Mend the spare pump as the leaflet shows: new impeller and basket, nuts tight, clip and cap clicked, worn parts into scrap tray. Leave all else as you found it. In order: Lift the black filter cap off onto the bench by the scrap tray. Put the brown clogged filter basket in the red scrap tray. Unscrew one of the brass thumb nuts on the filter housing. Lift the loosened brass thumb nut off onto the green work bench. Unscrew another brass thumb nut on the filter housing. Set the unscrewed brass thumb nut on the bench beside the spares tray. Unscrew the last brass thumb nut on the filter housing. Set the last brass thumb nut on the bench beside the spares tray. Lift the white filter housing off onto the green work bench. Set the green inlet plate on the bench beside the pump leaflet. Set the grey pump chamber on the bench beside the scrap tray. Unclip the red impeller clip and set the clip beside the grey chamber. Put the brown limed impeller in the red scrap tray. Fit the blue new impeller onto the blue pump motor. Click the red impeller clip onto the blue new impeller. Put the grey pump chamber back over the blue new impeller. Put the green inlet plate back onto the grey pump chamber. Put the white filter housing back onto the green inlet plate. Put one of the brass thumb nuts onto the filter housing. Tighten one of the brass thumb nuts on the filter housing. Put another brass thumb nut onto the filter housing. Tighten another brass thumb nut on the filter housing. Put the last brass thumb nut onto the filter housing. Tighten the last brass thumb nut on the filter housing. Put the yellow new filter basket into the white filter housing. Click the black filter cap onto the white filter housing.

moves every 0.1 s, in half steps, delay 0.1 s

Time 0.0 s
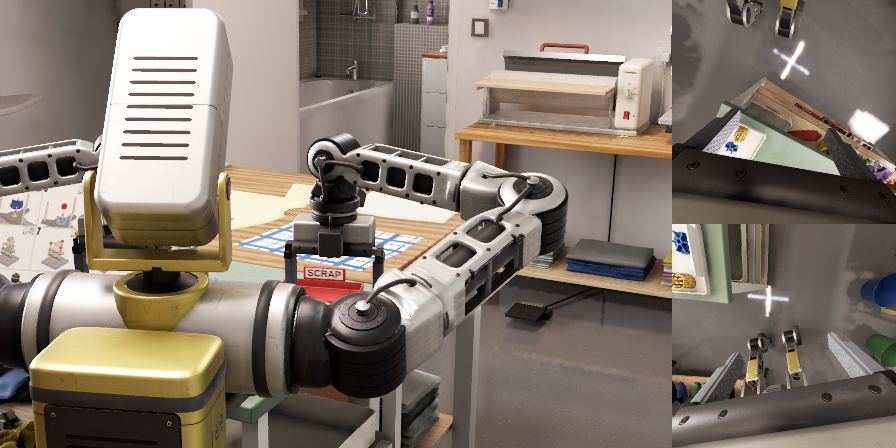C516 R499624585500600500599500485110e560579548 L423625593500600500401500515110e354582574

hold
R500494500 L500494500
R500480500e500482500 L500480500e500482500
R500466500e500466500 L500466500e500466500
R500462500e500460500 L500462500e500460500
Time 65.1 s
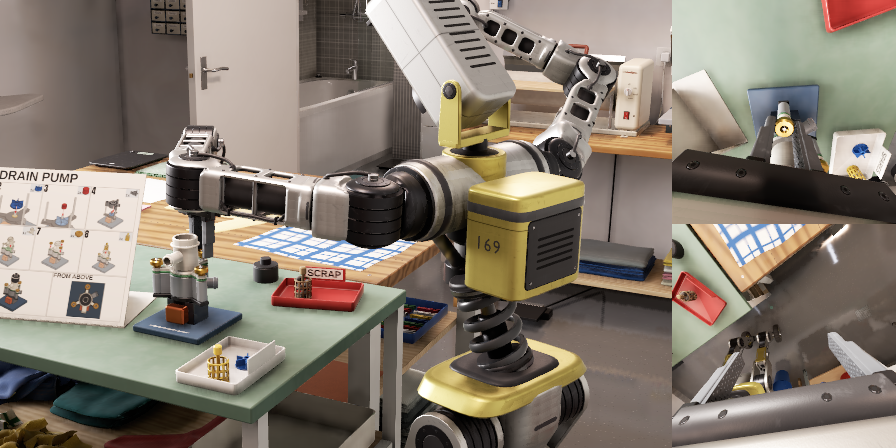C516 R565587762500600500574500567110e626565743 L436643703498600496572498431023e443590634

L498498499502396505500
L497498501501396507500
L497498501503396508500
L496498500503396508500
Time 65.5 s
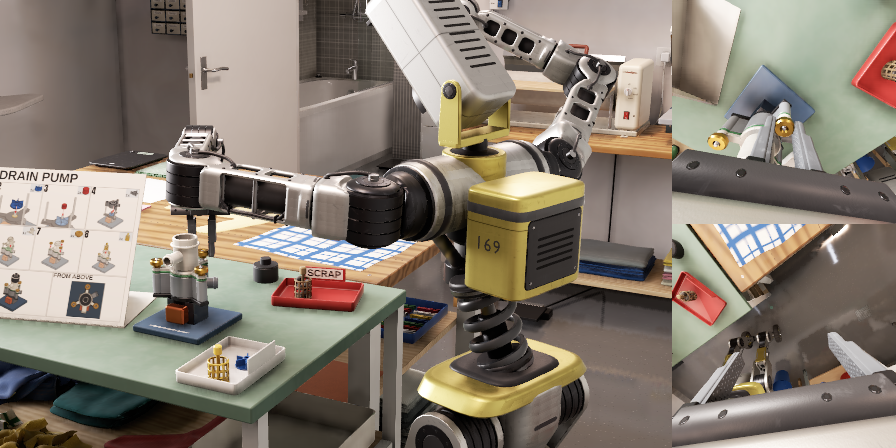C516 R565587762500600500574500567110e626565743 L437643703500600495599501511023e443589634

L496498500501396507500
L496498500500396509500
L496496500500396509500
L494496499500396509500
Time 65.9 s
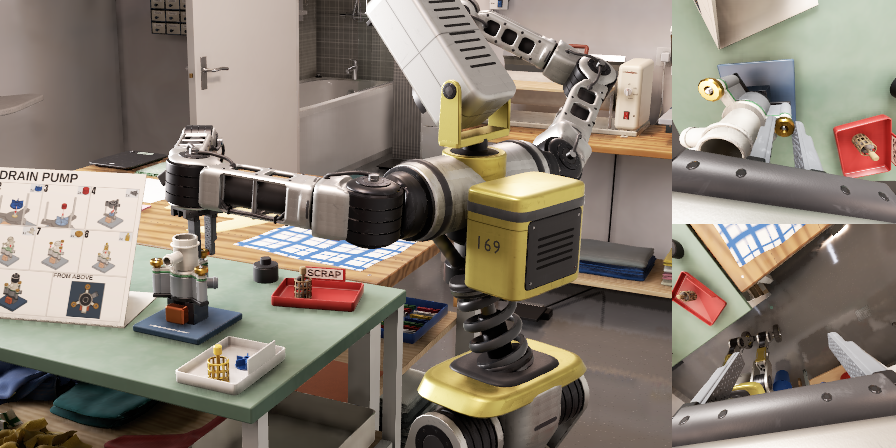C516 R565587762500600500574500567110e626565743 L437643704500600496563503578023e443589634

L494496499500396509500
L494496499500396509500
L494494499498396508500e504484502
L495494497498396508500
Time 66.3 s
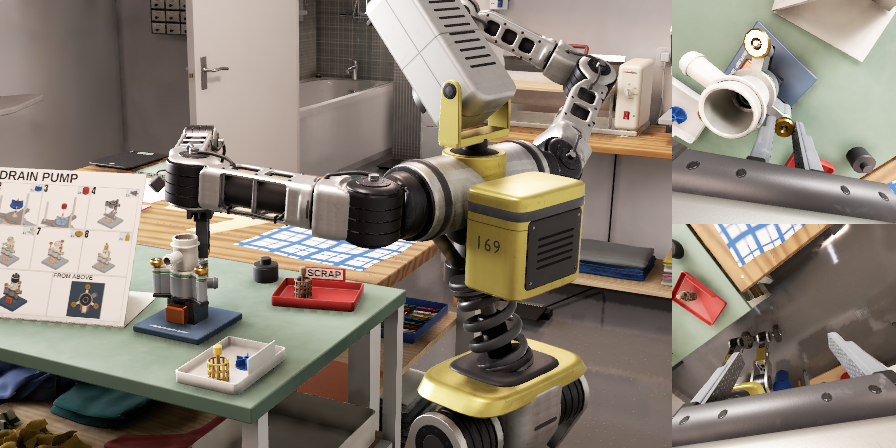C516 R565587762500600500574500567110e626565743 L437643704499600497489503599023e443589633

L495496497499396506500
L495498497502396505500
L495498497502420505500
L495498497500462504500
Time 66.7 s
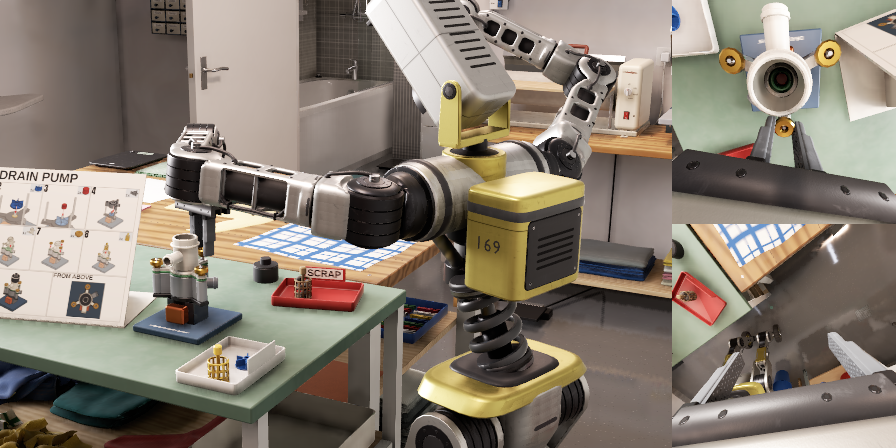C516 R565587762500600500574500567110e626565743 L437642704499600496428502570023e443587634

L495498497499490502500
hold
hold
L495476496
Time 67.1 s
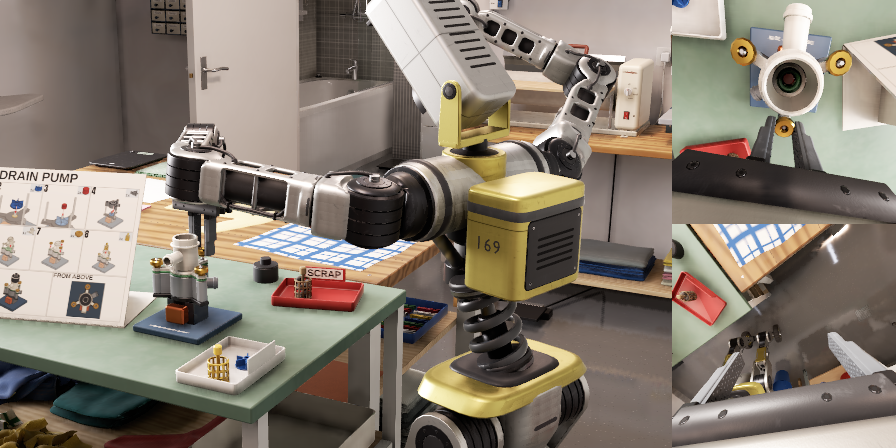C516 R565587762500600500574500567110e626565743 L437642704499600496417501556023e443587634

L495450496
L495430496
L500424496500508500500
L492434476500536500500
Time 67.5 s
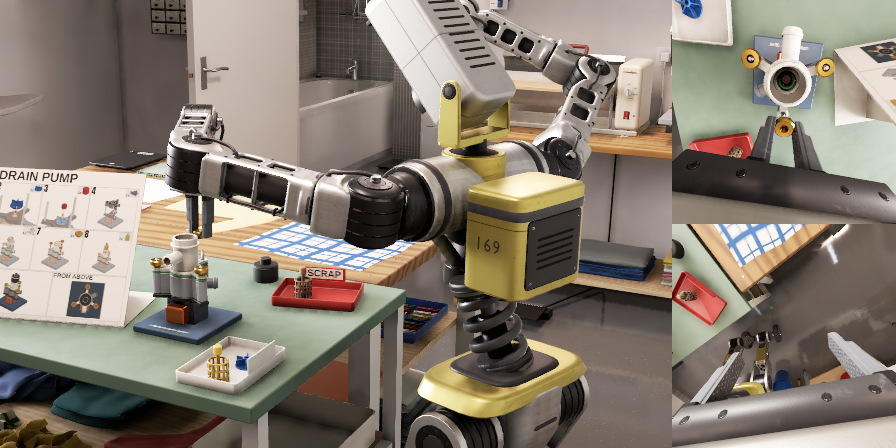C516 R564587762500600500574500567110e626565743 L436631703498600496418500557023e444583634

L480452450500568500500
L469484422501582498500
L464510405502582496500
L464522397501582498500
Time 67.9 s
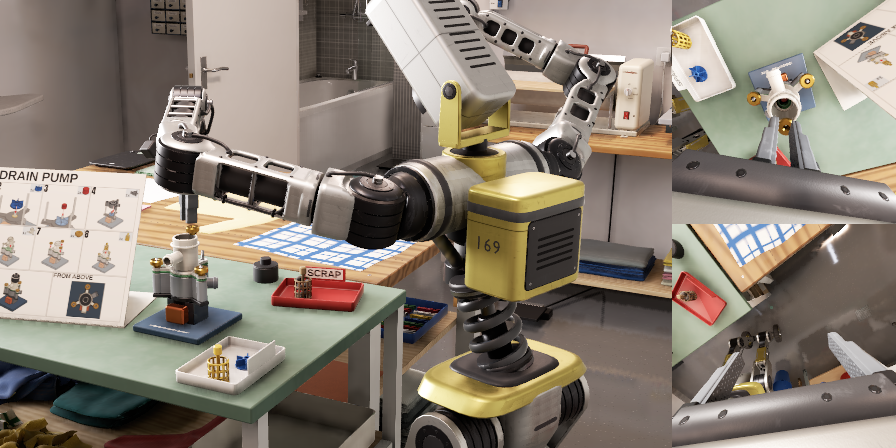C516 R564587762500600500574500567110e626565743 L431623690497600498455500589000e441580623

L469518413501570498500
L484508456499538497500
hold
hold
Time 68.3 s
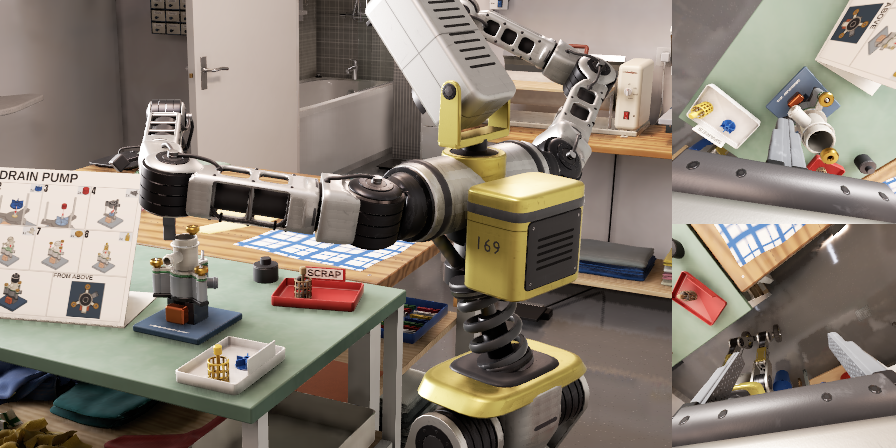C516 R564587762500600500574500567110e626565743 L426626676498600500494500600000e439584606

hold
hold
L508488520500468500540
L515476543501436498540
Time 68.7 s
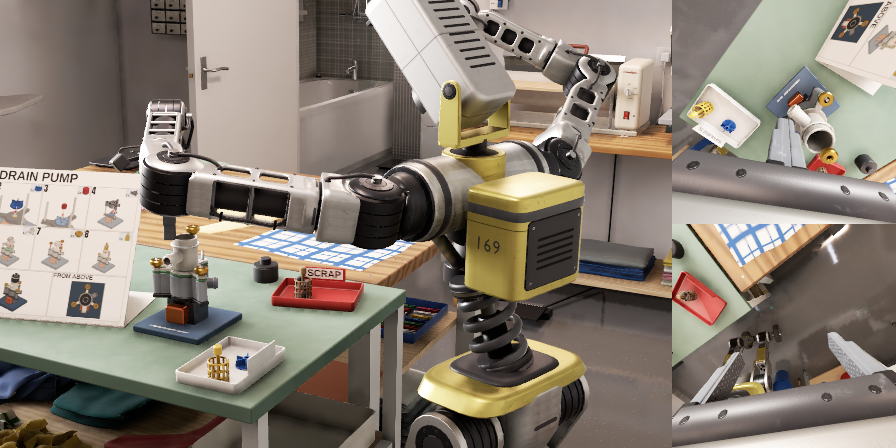C516 R564587762500600500574500567110e626565743 L426626676498600500490500599001e439584606

L524470565501426498528
L529474577501424498500
L525494566500424500500
L517512546500430500500
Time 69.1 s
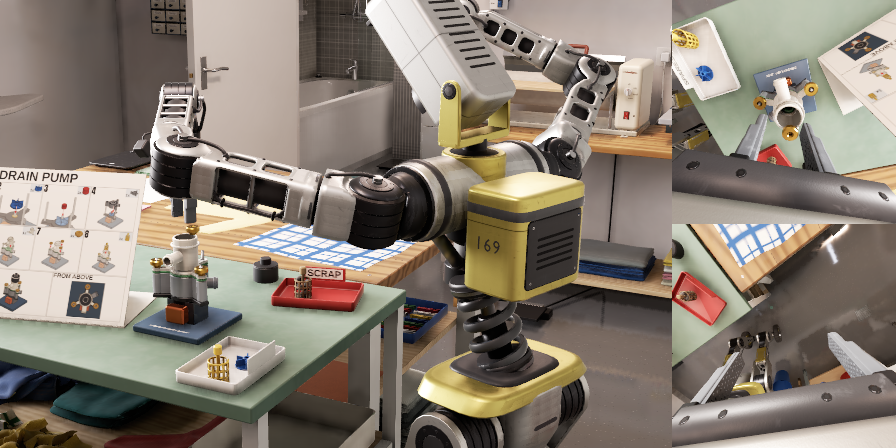C516 R564587762500600500574500567110e626565743 L431621691500600500438500579044e440580619

L507514521503456499500
hold
L500500500500498500500
hold
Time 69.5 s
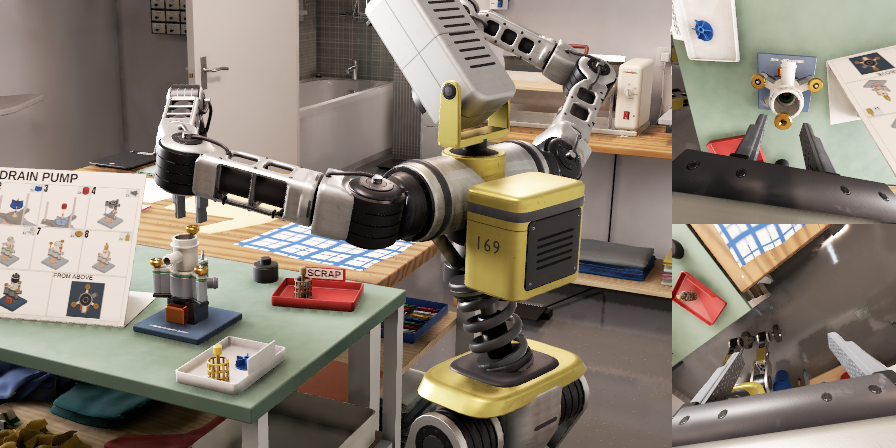C516 R564587762500600500574500567110e626565743 L433623695500600500420500560044e442581624

hold
L502514501
L505528504
L503530504
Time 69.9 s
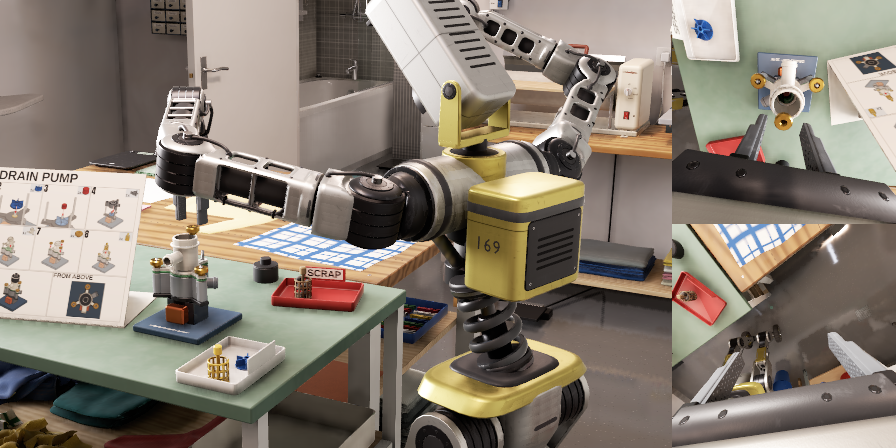C516 R564587762500600500574500567110e626565743 L433624695500600500420500560044e442581625

L502524501
hold
L500504500
hold
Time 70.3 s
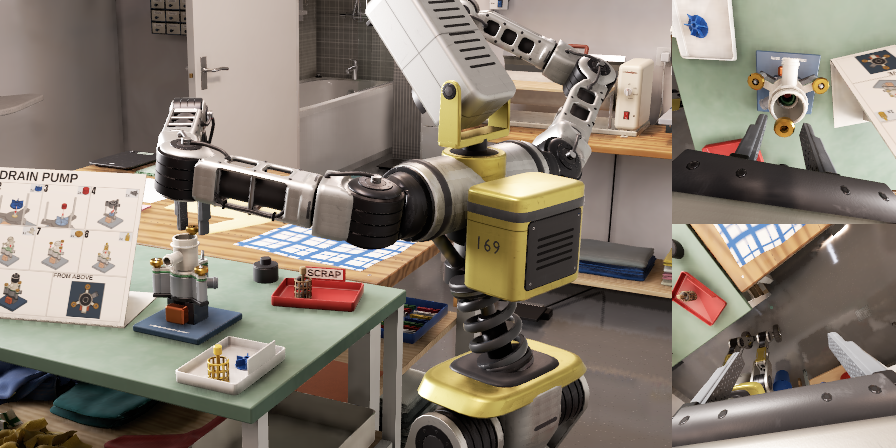C516 R564587762500600500574500567110e626565743 L434629696500600500420500560044e441583625

hold
L500500500500500500460
L500500500500500500460
L500500500500500500471
hold
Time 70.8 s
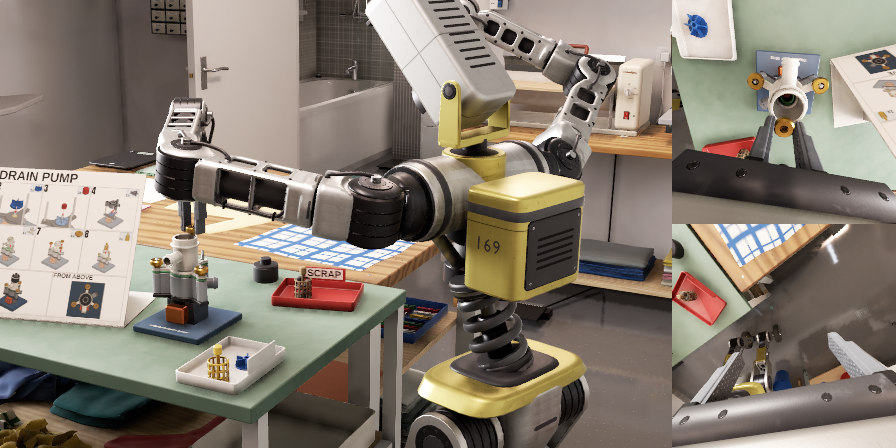C516 R564587762500600500574500567110e626565743 L434629696500600500420500560025e441583625

L500498500
L501488498
L498476495502506501500
L491466478502534501500
L482464455500566500500
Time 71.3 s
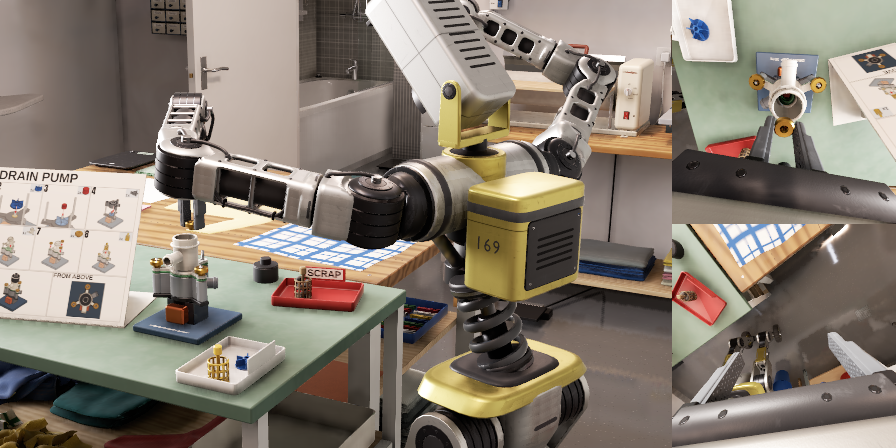C516 R564587762500600500574500567110e626565743 L433625695500600500423499564025e441582624

L474486431498580499500
L468516415498582499500
L466530410500582500500e492518412
L466534410500582500500e499518412
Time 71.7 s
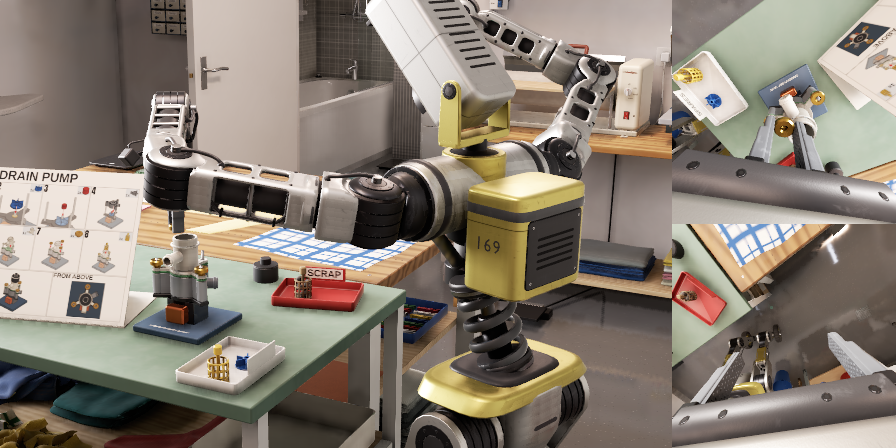C516 R564587762500600500574500567110e626565743 L427625679500600500472500596025e439583612

L467540413500582500500
L469552418498582499500
L475568437500582500500
L485584459500582500500
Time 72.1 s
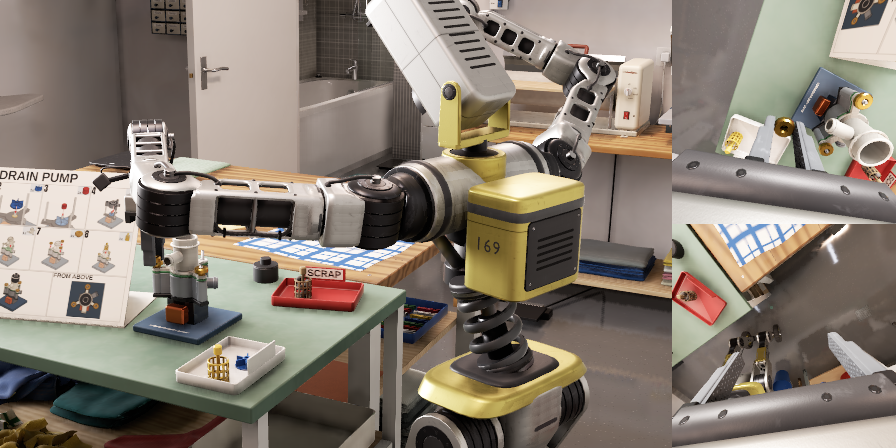C516 R564587762500600500574500567110e626565743 L420635661500600500533500594025e440588593

L490586475500584500500
L494582486500578500500
L497580492500548500500
L501580498e499514502
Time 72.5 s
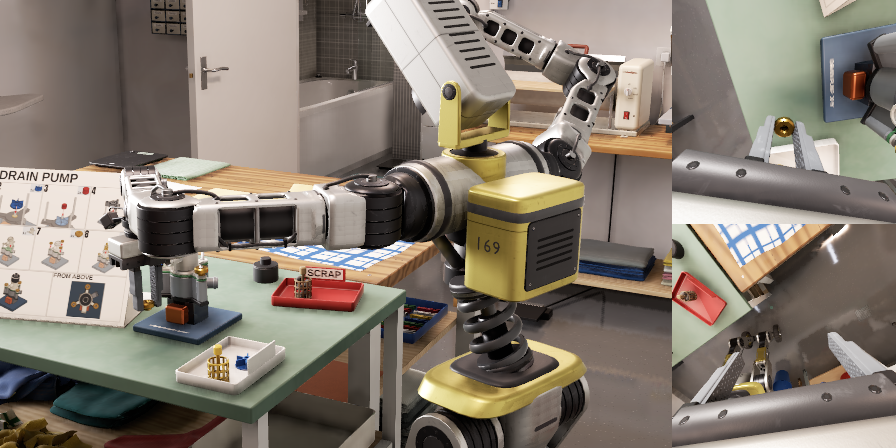C516 R564587762500600500574500567110e626565743 L418654656500600500579500561025e441595587

L502576501
L499570502
L500556500
L500536500
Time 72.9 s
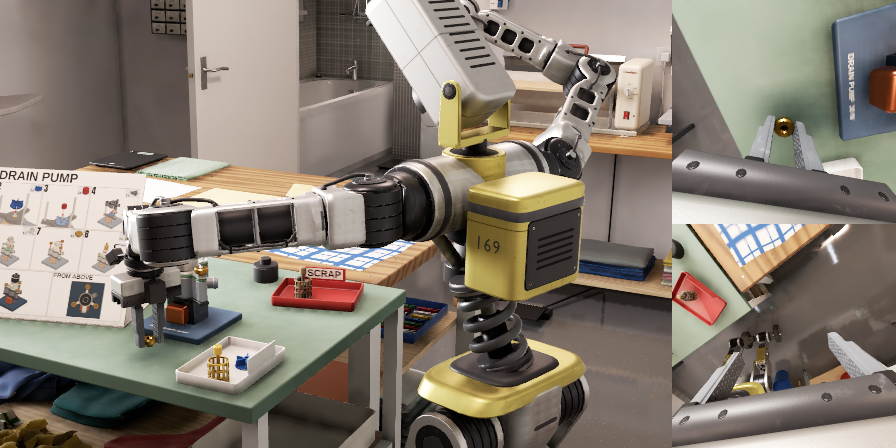C516 R564587762500600500574500567110e626565743 L418668656500600500581500559025e440598589

L500516500
hold
L500500500
hold
L500500500500500500515
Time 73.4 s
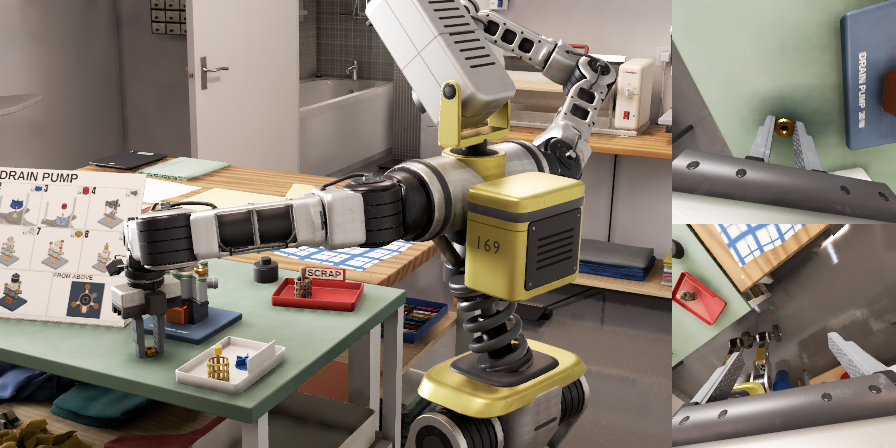C516 R564587762500600500574500567110e626565743 L418673656500600500581500559025e440600589

hold
hold
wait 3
L500482500
L500460500
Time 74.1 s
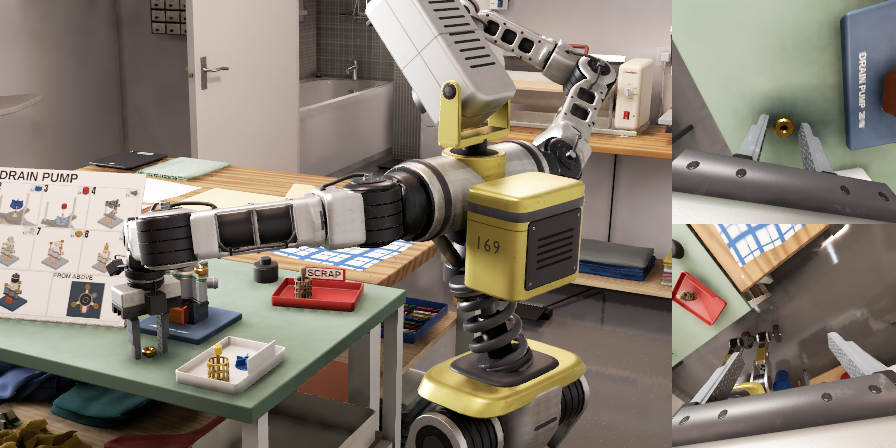C516 R564587762500600500574500567110e626565743 L418673656500600500581500559040e440600589

L500442500
L500432500
L500430500
L502432501500508500491
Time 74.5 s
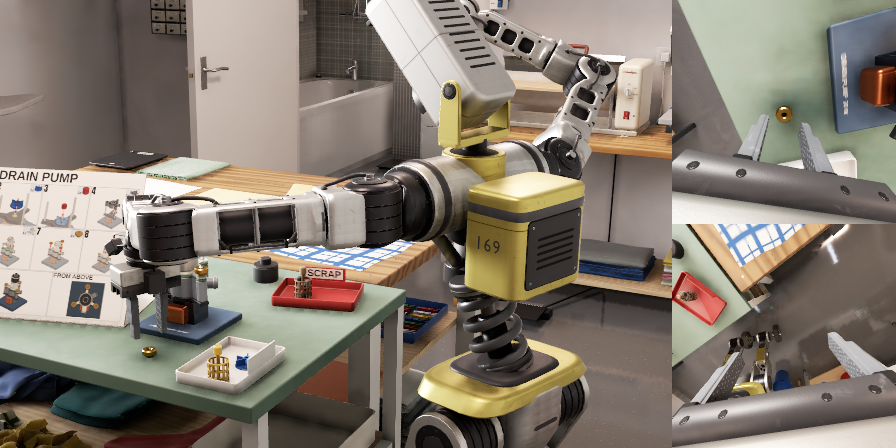C516 R564587762500600500574500567110e626565743 L418662656500600500581500559040e441597587

L503442504500542500500
L505450507500580500500
L509448513500598500500e498482508
L514444516500602500500e497478514
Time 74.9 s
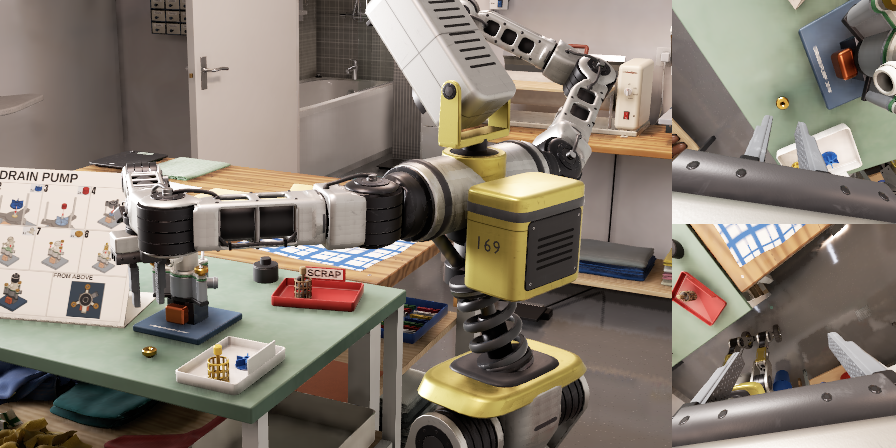C516 R564587762500600500574500567110e626565743 L419648656500600501595500531031e441594587

L517442520500602500500e497478521
L520444523498600499500
L526450533500600500500
L532460540500602500500
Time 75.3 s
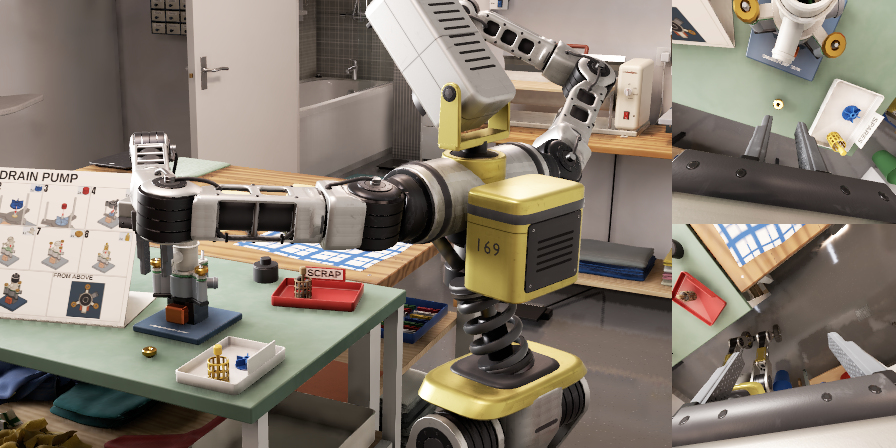C516 R564587762500600500574500567110e625565742 L423636661500600500590500456031e440589591

L534466544500602500500
L534468544500600500500
L536472544500600500500
L536474544500600500500e499484544
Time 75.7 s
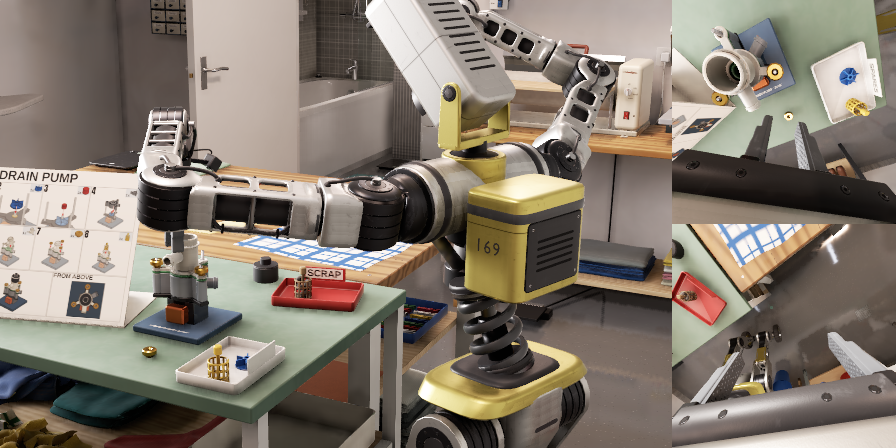C516 R564587762500600500574500567110e625565742 L430628670500600500534500406031e439587599

L532482543500600500500e499488542
L527492536500602500500e500494531
L520508523500602500500
L511516514500594500500
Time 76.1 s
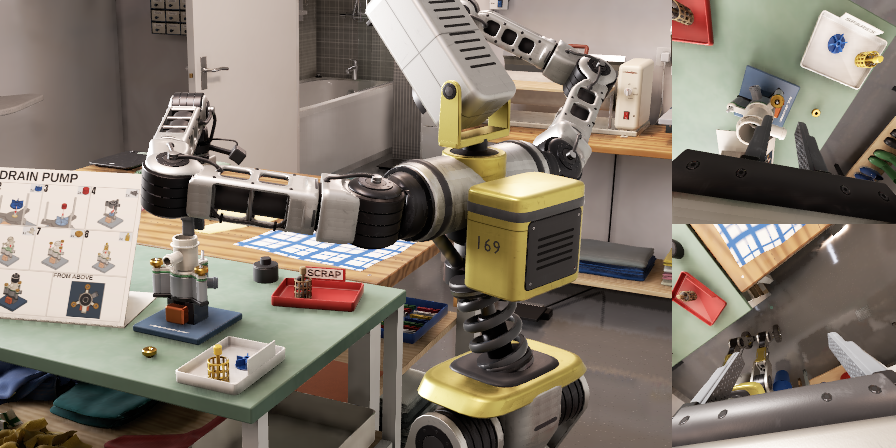C516 R564587762500600500574500567110e626565743 L437624679500600500459500409031e439585608

L505514507500558500500
L501504503500520500500
L500500500
hold
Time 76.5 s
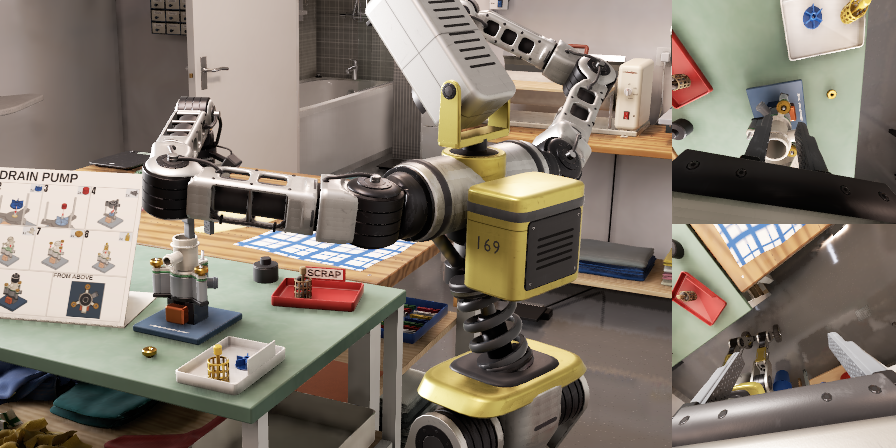C516 R564587762500600500574500567110e626565743 L439626681500600500423500436031e439586610

L500504500
L500524500505500503500
L500548500506500505500
L499562497505498504500
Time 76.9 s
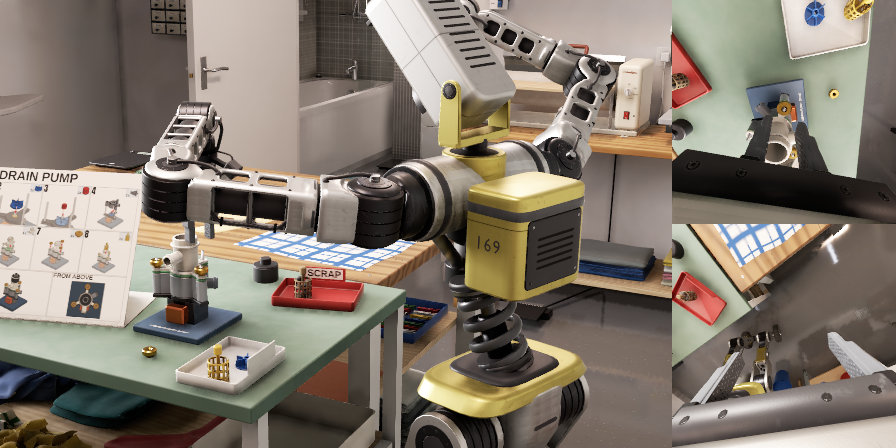C516 R564587762500600500574500567110e626565743 L439630681498600502423500436031e438587609

L500566500
L500554500
L500538500
L500520500
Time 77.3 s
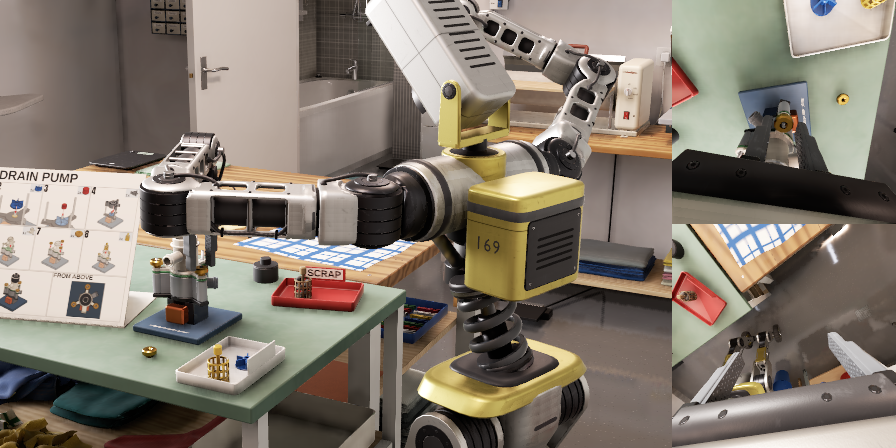C516 R564587762500600500574500567110e626565743 L439642681497600503424500435031e438592607

hold
L500500500
hold
L500500500500500500469
hold
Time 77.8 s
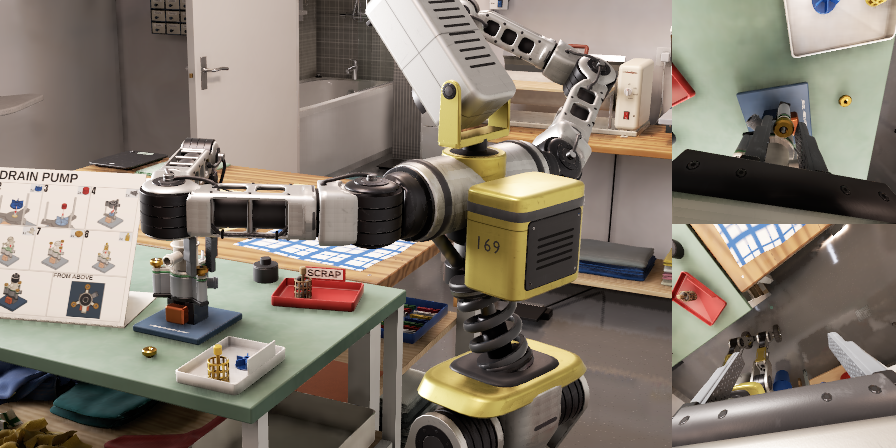C516 R564587762500600500574500567110e626565743 L439644681497600504424500435031e438593607

hold
hold
L498500499500492500500
L498500499501452498500
L498500499504408497500e500496500
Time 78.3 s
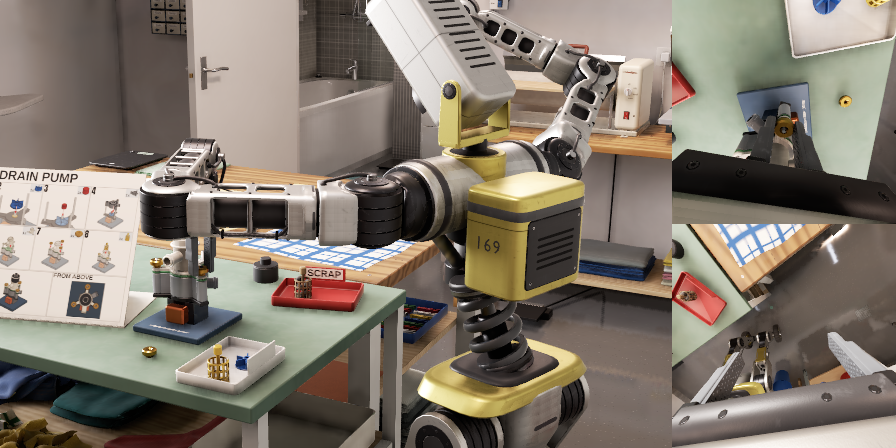C516 R564587762500600500574500567110e626565743 L439644681497600504425500434023e438593607

L500500500504388495500
L500500500504384495500
L500500500505384494500
L500500500507384495500e501496494
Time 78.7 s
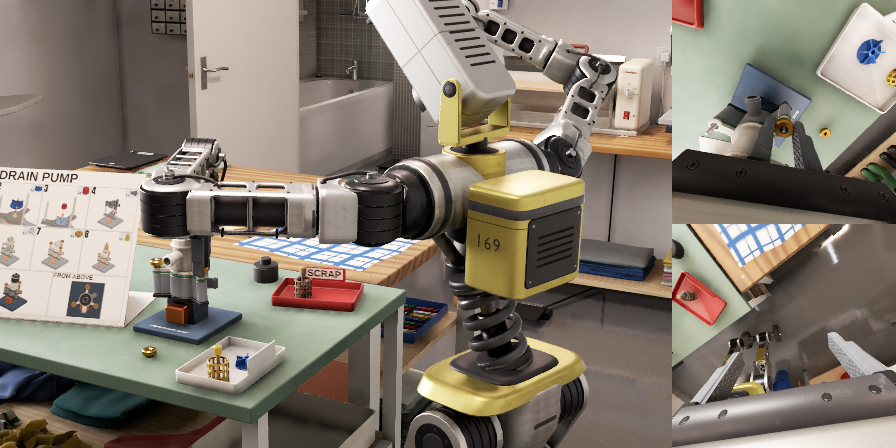C516 R564587762500600500574500567110e626565743 L439644681497600502492502400023e438593607

L498498499506384496500
L498498499505384498500
L498498499505384498500
L498498499505386498500
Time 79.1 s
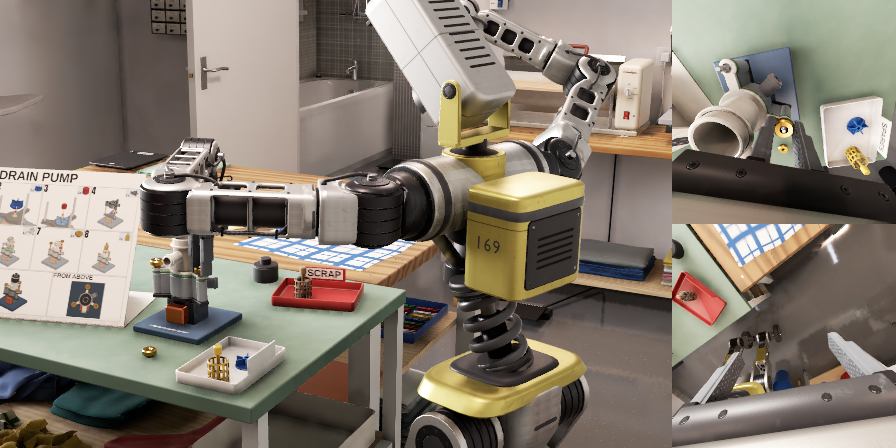C516 R564587762500600500574500567110e626565743 L439644681498600502571503430023e438593607

L498498499505386498500
L498498499505384498500e501492494
L498498499505384498500
L498498499504384497500
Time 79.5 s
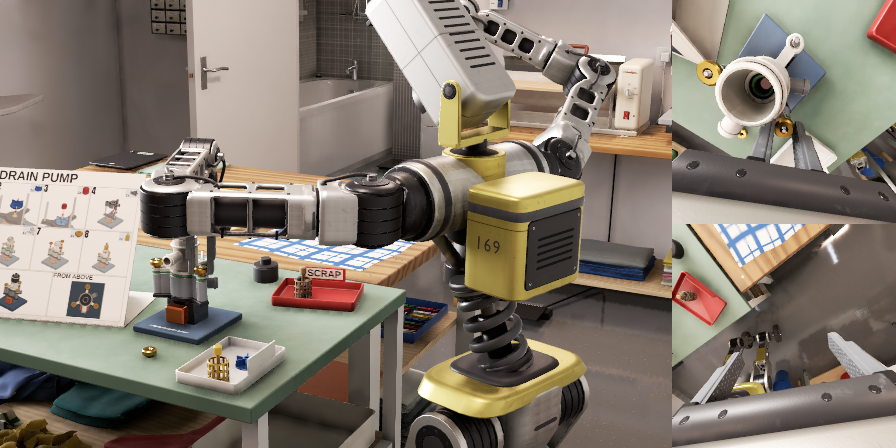C516 R564587762500600500574500567110e626565743 L439644681498600503600502510023e438593607

L498498499504384497500
L498498499504392497500
L498500499504434497500
L498500499502476496510
